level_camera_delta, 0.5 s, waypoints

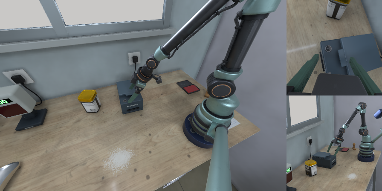R -67 377 412, -45 87 18, 1 -20 98, 80. Camera 511, 0 69 73, 100 0 0

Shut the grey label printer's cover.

R500432496503500510500
